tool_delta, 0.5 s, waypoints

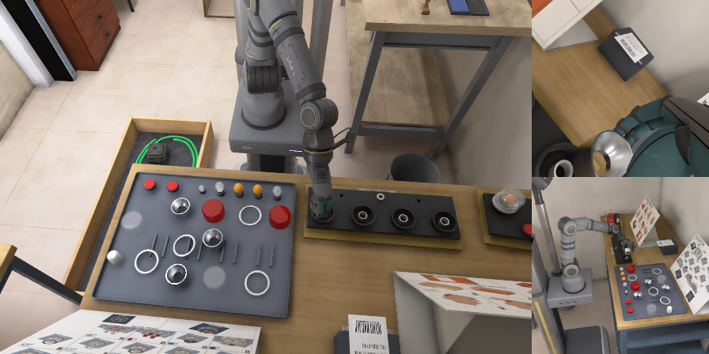R 111 746 417, -1 100 0, 2 0 -100, 42, tips 13 9 104, 20 64 105, 6 63 105. Base. Camera 1735, -2 83 55, 100 3 0

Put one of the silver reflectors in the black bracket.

R515493503500501499485t501512499i499493499m500495499 B500500500
